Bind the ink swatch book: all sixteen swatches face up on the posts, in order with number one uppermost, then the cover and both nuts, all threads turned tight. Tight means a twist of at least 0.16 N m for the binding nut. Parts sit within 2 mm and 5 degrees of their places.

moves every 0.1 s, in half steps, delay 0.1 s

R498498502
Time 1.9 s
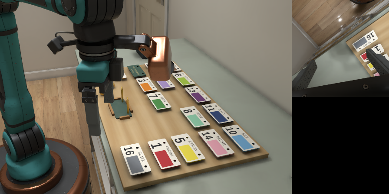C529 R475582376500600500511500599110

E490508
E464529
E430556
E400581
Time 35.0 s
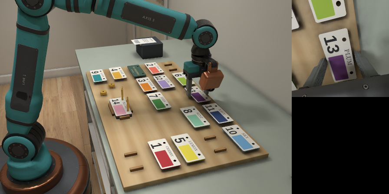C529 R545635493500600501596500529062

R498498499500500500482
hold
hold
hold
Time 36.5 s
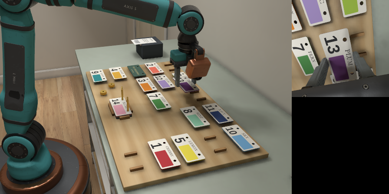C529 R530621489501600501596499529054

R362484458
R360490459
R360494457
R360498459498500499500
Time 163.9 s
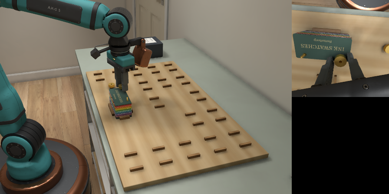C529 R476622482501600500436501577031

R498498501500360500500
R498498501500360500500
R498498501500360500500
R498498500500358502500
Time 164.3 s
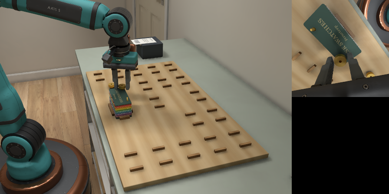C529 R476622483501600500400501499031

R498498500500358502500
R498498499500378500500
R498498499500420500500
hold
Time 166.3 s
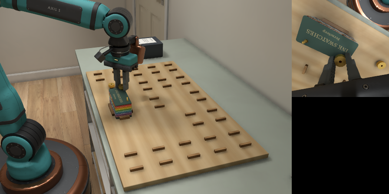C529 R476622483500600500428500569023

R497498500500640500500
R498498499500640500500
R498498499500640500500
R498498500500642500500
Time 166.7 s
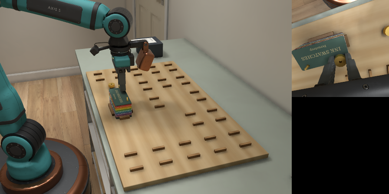C529 R476622482500600500497500600023

R498498500500642500500
R498498500500642500500
R498498501500642500500
R498498501500640500500
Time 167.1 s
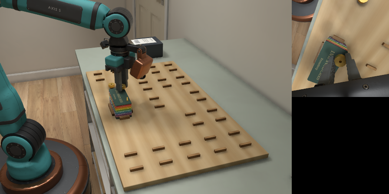C529 R476622482500600500569500572023

R497498500500640500500
R497498500500640500500
R498498499499642502500
R498500500500642502500
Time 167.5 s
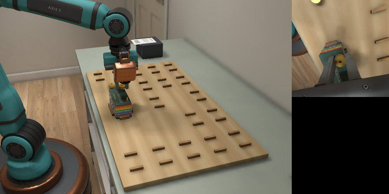C529 R476622483500600500600500503023

R498500500500642502500
R498498500500642500500
R498500501500640500500
R498500501500640500500
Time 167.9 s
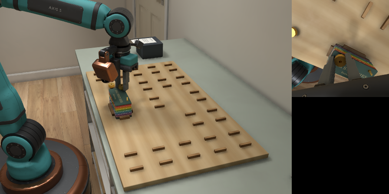C529 R476622483499600500572500431023

R499500501500640500500
R499500502500622500500
R497500501500582500500
hold
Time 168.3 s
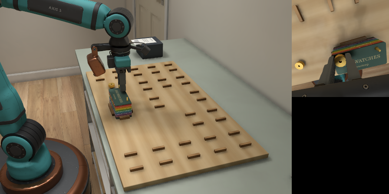C529 R476622483499600500512500401023

R498498500
hold
hold
R498498500500500500510
R498500500500500500508
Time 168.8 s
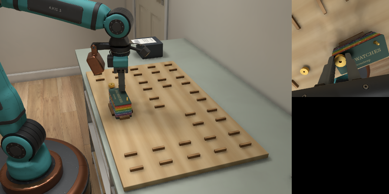C529 R476622483499600500506500400023

hold
hold
R498498500500494500500
R498496502500460500500
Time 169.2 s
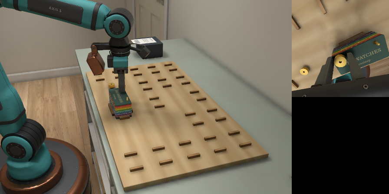C529 R476622482499600500506500400031

R498496500500418500500
R498498500500382500500
R498498500500366500500
R500498500500360500500
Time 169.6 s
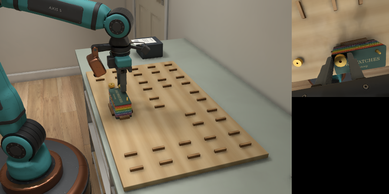C529 R476622482499600500539500408031

R499498502501360498500
R499498501501360499500
R497498499500360500500
R497498499500360500500
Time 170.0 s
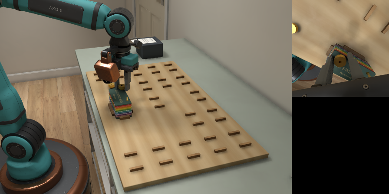C529 R476622483499600500596501471031

R498498500500358500500
R498498500500358500500
R498498500500358498500
R498498499501360498500
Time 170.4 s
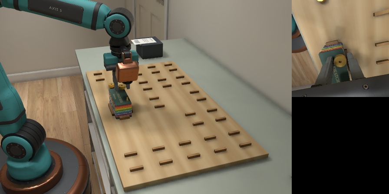C529 R476622483499600499588501548031

R498498499501360498500
R499498501500360500500
R498498501500360500500
R498498501500360500500
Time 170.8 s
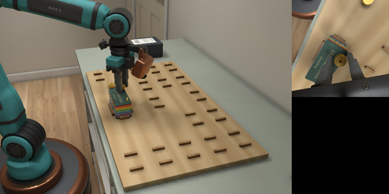C529 R476622482500600499529501596031

R498498500500358500500
R498498500500358500500
R498498500500358500500
R498498499500360500500
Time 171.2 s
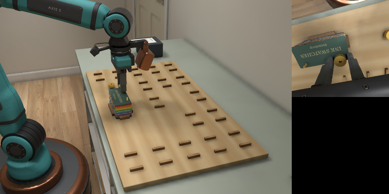C529 R476622483500600499452501588031

R498498499502360501500
R499498501501360501500
R498498501500360500500
R498498501502360499500
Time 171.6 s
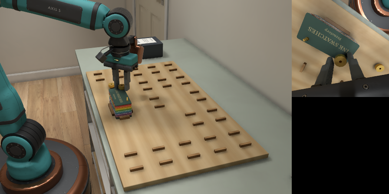C529 R476622482500600500404500529031

R498498500502358500500
R498498500500358500500
R500498500500364500500
R498498499500398500500
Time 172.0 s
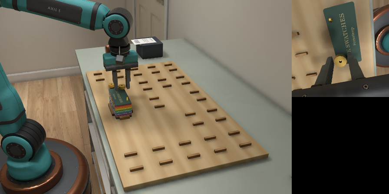C529 R476622483500600501412501452031

hold
hold
R499498501500494500480
hold
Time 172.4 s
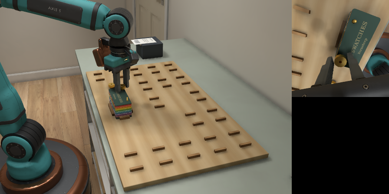C529 R476622482500600501433501425031

hold
hold
R499498501500506500500
R499498501500540500500
R499498501500582500500
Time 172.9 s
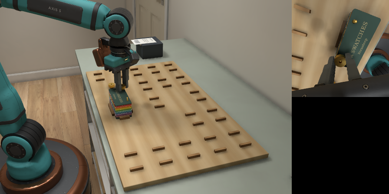C529 R476622483500600501433501425023

R497498500500616500500
R497498500500634500500
R498498499500638500500
R498500499500640500500
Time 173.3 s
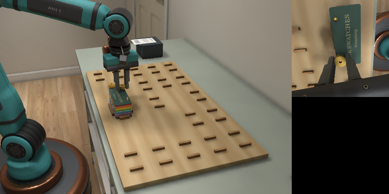C529 R476622483500600501405500469023

R498500500500640500500
R498500500498642500500
R498500501500642500500
R498500501500640500500
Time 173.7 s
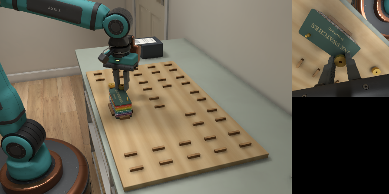C529 R476622483501600500411500545023

R498500501500640500500
R498500499500640500500
R498500499500642500500
R498500499500642500500
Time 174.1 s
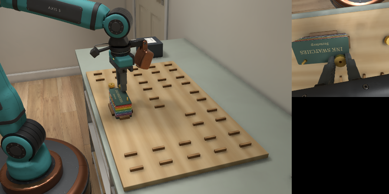C529 R476622483500600500478500598023

R498500500500642500500
R498500500500640500500
R498500501500640500500
R499500498500640500500
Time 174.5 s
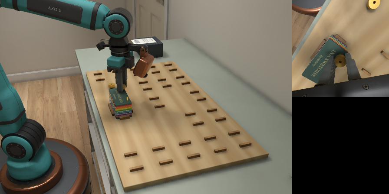C529 R476622483500600499554500584023

R499500498500640500500
R498500499500642500500
R498500499500642500500
R498500499500642500500
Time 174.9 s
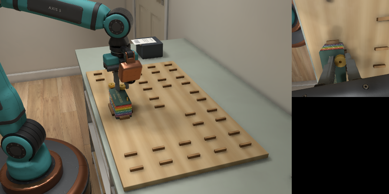C529 R476622483500600499598500522023

R498500500500640500500
R498500500500640502500
R498500501501640502500
R498500501500640500500
